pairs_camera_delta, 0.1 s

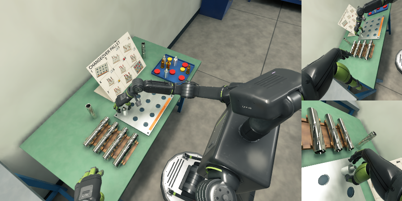R -170 57 1052, 0 55 83, -97 19 -13, 45, tips 15 17 124, 24 76 126, 6 77 125, -10 41 63, -21 39 57. L -168 306 566, 0 55 84, 25 81 -53, 96, tips 15 12 123, 21 -106 124, 4 -106 125, -13 -107 122, -28 -104 102. Base. Camera 977, 0 -56 -83

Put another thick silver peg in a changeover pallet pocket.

R: position x=+5 y=-23 z=-23 rotation rx=+0.0 ry=+0.3 rz=+0.4 grip=+2 thumb thumb_x=+0 thumb_y=-1 thumb_z=+0 index index_x=+0 index_y=+1 index_z=+0 middle middle_x=+0 middle_y=+2 middle_z=+0 ring ring_x=+0 ring_y=-1 ring_z=+3 little little_x=+0 little_y=+0 little_z=+1 | L: position x=+0 y=+0 z=+0 rotation rx=-0.1 ry=+0.0 rz=+0.0 | base forward=+0 left=+0 turn_left=+0.0
